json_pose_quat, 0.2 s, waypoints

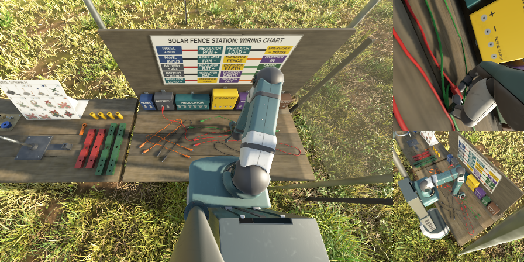R 452 -116 0, 10 -39 -91, 98 22 1, 1, tips 18 36 106, 19 60 107, 6 44 67. Base. Head 0 64. Camera 2 174 899, 44 0 -90, 0 -100 0
{"arm": {"position": [0.452, -0.116, 0.000], "rotation": [0.164, 0.612, 0.763, -0.127], "gripper": 0.001, "thumb": [0.018, 0.036, 0.106], "index": [0.019, 0.060, 0.107], "middle": [0.006, 0.044, 0.067]}, "base": [0.000, 0.000, 0.000], "head": [0.001, 1.116]}

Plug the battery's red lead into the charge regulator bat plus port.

{"arm": {"position": [0.450, -0.117, 0.002], "rotation": [0.162, 0.612, 0.764, -0.129], "gripper": 0.000, "thumb": [0.021, 0.057, 0.091], "index": [0.023, 0.038, 0.093], "middle": [0.006, 0.044, 0.065]}}
